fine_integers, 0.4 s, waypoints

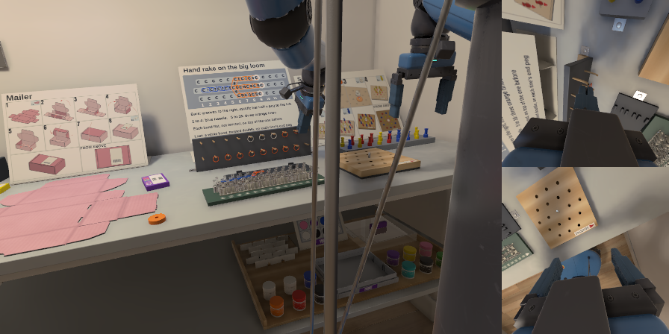R 437 -188 162, 14 0 -99, 0 -100 0, 94. L 668 41 100, 39 17 -91, -88 -23 -42, 2. Base. Camera -223 172 250, 96 5 -28, 2 -100 -8
43655,-18755,16242,31326,55,2182,9400,66842,4116,10026,-21806,16665,-3021,170,0,0,0

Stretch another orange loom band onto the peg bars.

43462,-18678,16340,31321,55,2217,9400,64243,4100,10225,-20386,19951,-1679,563,-6,6,10
